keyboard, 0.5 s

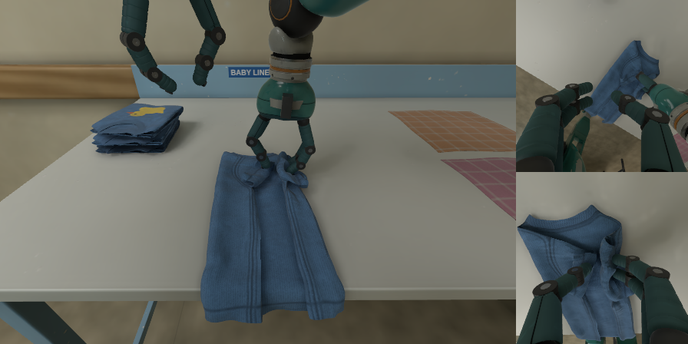R 38 227 364, -5 100 0, 99 5 -9, 29, tips 0 -23 145, 12 22 147, -12 23 146. L -94 65 310, 0 100 0, 82 0 57, 26, tips 0 22 146, 12 -21 147, -12 -21 146. Base. Head 0 34. Camera 1057, 0 56 83, 100 0 0

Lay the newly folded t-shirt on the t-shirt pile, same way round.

R> d3 r27 L> x1
